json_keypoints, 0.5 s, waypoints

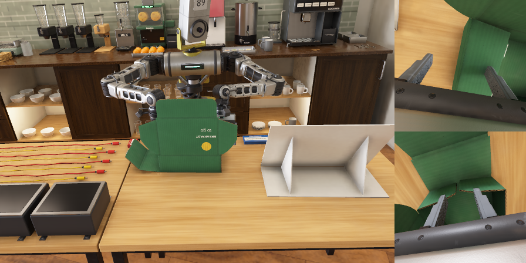R 491 -139 88, 0 0 -100, -100 10 0, 50. L 510 119 96, 30 -3 -95, -8 -100 1, 99. Base. Camera 1588 49 702, -89 -2 -46, -1 100 -4
{"right": {"points": [491.2, -139.9, 208.0, 525.5, -142.7, 87.9, 456.1, -136.0, 88.1]}, "left": {"points": [473.9, 123.1, 210.6, 505.7, 59.8, 96.9, 514.9, 178.3, 95.7]}, "base": [0.0, 0.0, 0.000]}

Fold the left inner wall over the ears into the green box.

{"right": {"points": [491.2, -140.4, 199.5, 525.7, -143.7, 79.3, 456.0, -136.9, 79.6]}, "left": {"points": [474.0, 117.8, 204.5, 505.8, 55.4, 90.4, 514.6, 174.1, 89.9]}, "base": [0.0, 0.1, 0.000]}
